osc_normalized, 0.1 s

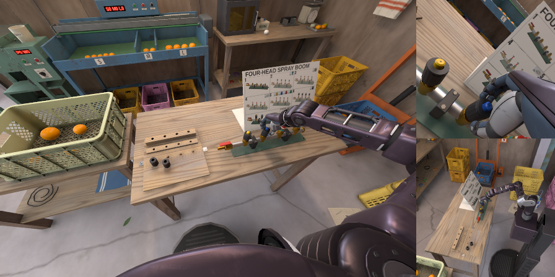R 486 -337 101, -2 0 -100, 99 13 -2, 35, tips 12 15 104, 20 63 105, 6 63 105, -8 34 53, -18 33 47. Base. Head -9 52. Camera 124 -15 568, 61 -10 -79, -16 -99 0

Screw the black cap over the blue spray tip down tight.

[0.004, -0.004, 0.005, -0.009, -0.004, 0.230, 0.15, 0.000, 0.000, 0.000, 0.000, 0.000, 0.000, 0.000, -0.009, 0.004, 0.000, 0.001, 0.009, -0.001, 0.002, 0.006, 0.000, 0.000, 0.000, 0.000, 0.000]
